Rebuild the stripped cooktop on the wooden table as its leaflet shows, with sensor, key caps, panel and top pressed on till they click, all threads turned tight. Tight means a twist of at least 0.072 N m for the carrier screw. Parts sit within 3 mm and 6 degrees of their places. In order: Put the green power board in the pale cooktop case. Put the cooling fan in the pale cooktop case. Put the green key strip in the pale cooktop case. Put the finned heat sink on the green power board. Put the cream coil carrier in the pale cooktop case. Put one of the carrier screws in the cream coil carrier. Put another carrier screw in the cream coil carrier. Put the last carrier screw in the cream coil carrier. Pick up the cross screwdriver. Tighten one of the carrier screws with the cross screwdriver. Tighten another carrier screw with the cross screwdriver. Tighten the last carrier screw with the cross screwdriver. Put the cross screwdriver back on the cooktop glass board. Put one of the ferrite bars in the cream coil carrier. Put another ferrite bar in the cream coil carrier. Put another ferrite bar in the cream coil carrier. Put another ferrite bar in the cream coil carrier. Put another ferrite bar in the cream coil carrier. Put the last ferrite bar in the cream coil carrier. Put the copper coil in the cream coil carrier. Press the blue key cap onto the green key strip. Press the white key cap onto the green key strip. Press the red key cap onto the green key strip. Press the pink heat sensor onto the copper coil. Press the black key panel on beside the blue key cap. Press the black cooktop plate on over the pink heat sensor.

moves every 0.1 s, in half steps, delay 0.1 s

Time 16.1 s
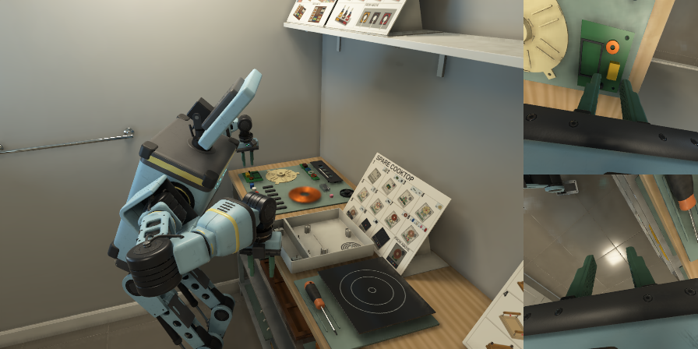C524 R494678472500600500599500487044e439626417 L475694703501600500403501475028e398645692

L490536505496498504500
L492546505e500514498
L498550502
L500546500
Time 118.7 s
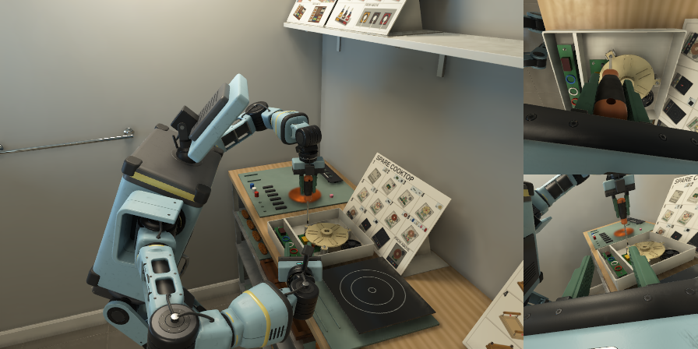C524 R520662484503501600600499497050e451649391 L536668576500600500600500506033e493612640

L500516498500508500500
L502512498500550500500
L502506500500594500500e504514502
L502504500500612500500
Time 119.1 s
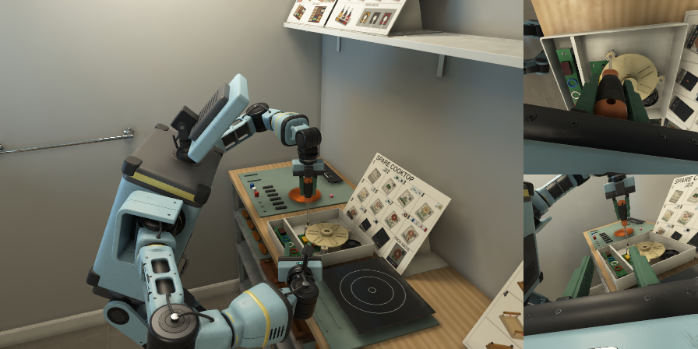C524 R520662484503501600600499497050e451649391 L536670576500600501599500489033e494614640

L502504500500618500500e504514502
L502504498500618500500
L502504498500618500500
L502504498500618500500e504512500
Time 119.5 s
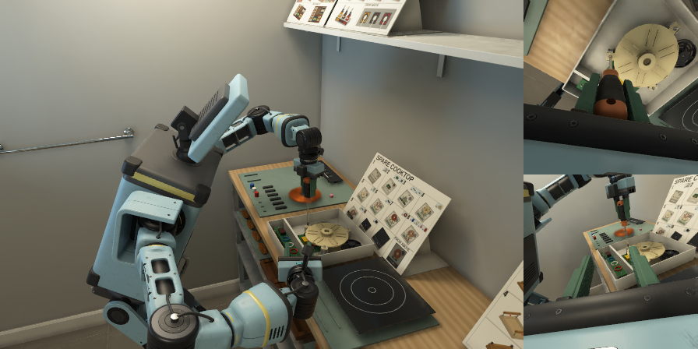C524 R520662484503501600600499497050e451649391 L537670576500600500555500417033e495617640

L502504498500618500500
L500504498500618500500
L500504498500616500500
L498504498500616500500e504512498
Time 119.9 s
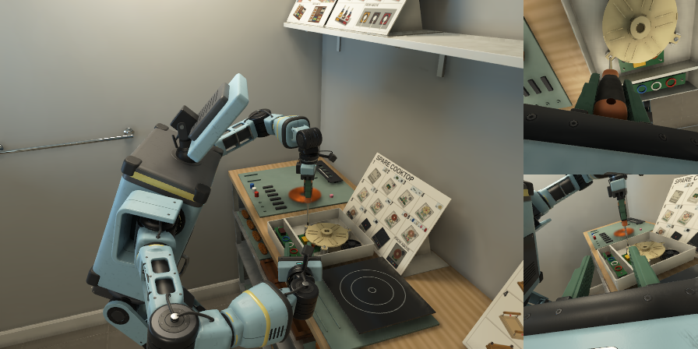C524 R520662484503501600600499497050e451649392 L537670575500600500469500405033e496620640

L498504498500618500500
L498504500500616500500e504510498
L498504500500616500500
L498504500500618500500
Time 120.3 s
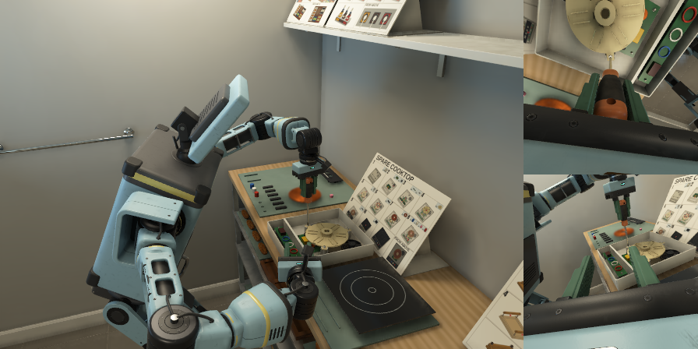C524 R520661484503501600600499497050e451649391 L536670574500600500407500464033e497623640

L498504500502616498500e502510502
L498504502500618498500
L498504504500618500500
L498502504500616500500e500510504
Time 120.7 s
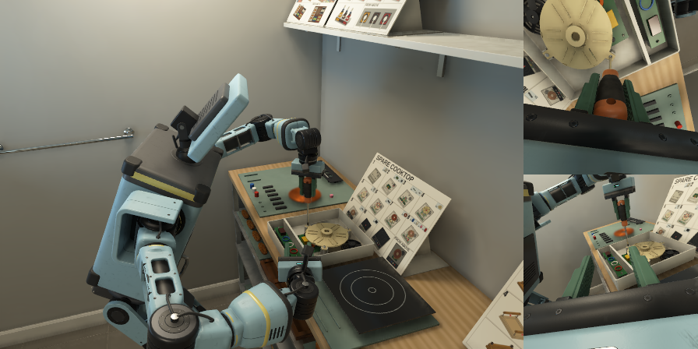C524 R520662484503501600600499497050e451649392 L536670574500600500414500551033e497625640

L500502504500616498500
L500502502502614498500e500506502
L500502502502604498500
L502494502500552500500
